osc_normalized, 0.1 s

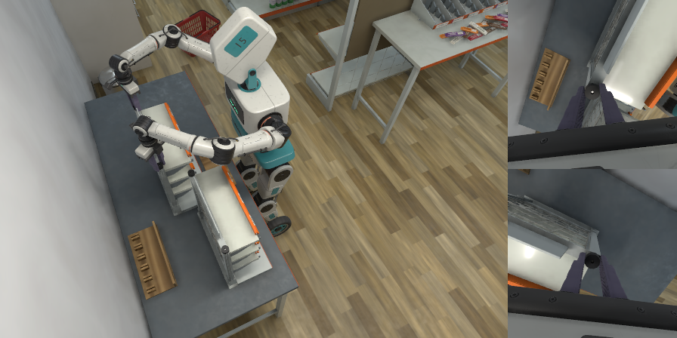R 549 -252 425, 0 1 -100, 29 -96 0, 28. L 548 119 426, 1 1 -100, -83 -56 -1, 29. Base. Camera 530 1062 1709, -22 -49 -84, -91 42 -1

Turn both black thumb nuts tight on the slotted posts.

[0.001, 0.000, 0.003, -0.005, -0.003, -0.342, 1.00, -0.003, -0.002, -0.002, -0.001, 0.000, -0.337, 1.00, 0.000, 0.000, 0.000]
